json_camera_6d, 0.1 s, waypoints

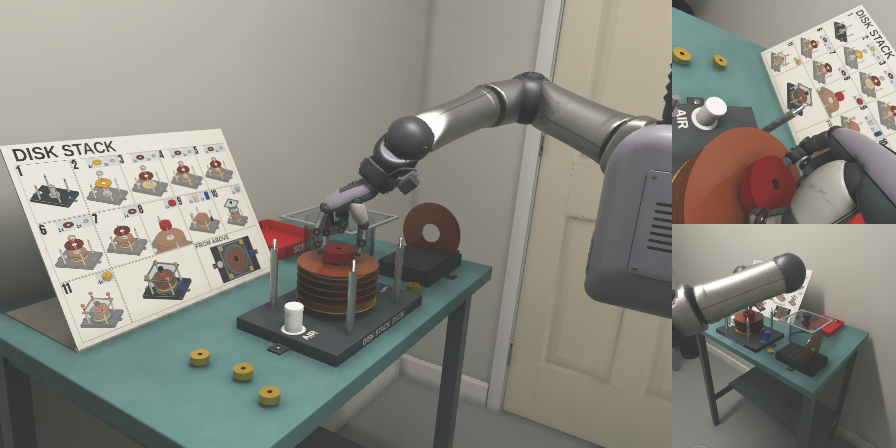R 5 38 865, -5 96 27, -100 -6 4, 28, tips 12 12 104, 13 68 105, 5 37 55, -8 34 50. Base. Camera 388, 5 -96 -27
{"arm": {"position": [0.005, 0.038, 0.865], "rotation": [-0.051, 0.263, -0.963, -0.998, -0.059, 0.037], "gripper": 0.028, "thumb": [0.012, 0.012, 0.104], "index": [0.013, 0.068, 0.105], "middle": [0.005, 0.037, 0.055], "ring": [-0.008, 0.034, 0.050]}, "base": [0.000, 0.000, 0.000]}

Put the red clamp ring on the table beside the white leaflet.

{"arm": {"position": [0.005, 0.037, 0.864], "rotation": [0.203, 0.275, -0.940, -0.978, 0.004, -0.211], "gripper": 0.013, "thumb": [0.014, 0.030, 0.101], "index": [0.015, 0.051, 0.102], "middle": [0.005, 0.037, 0.054], "ring": [-0.008, 0.034, 0.048]}, "base": [0.000, 0.000, 0.000]}
